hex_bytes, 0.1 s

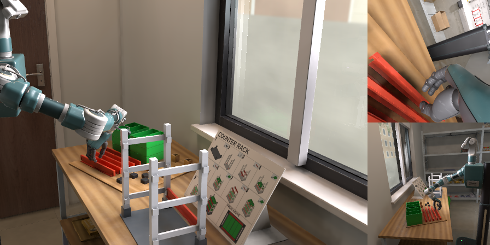R -382 714 1715, -16 93 33, -68 14 -72, 18, tips 15 30 124, 24 63 125, 7 63 125, -10 40 66, -22 39 60. Base. Camera 776, 1 30 95, 100 -2 0

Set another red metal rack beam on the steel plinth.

81F81185C800800800CFE800800800800800800800800800800800800800800800800800800
